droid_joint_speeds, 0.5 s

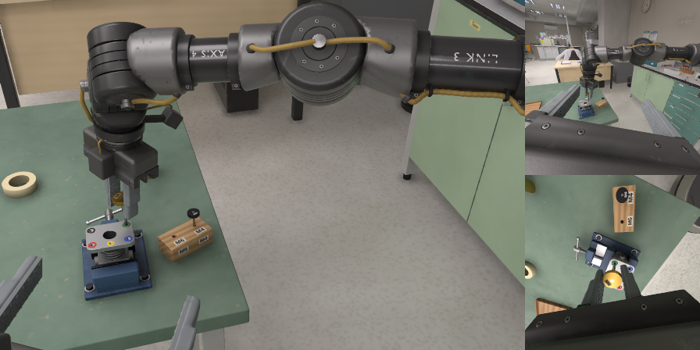R joints 94 -7 -139 20 -65 44 58, 729 -167 129, 10 1 -99, -94 32 -9, 29. L joints 47 56 -28 119 -40 24 -112, 499 172 365, 21 -97 -7, -96 -20 -18, 110. Torso joints 744. Camera 300 404 686, 27 -76 -59, -94 -34 2

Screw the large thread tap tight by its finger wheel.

[0.00, 0.00, -0.02, 0.00, 0.02, 0.02, 2.23, 0.78, 0.00, 0.00, 0.00, 0.00, 0.00, 0.00, 0.00, 0.00, 0.001]
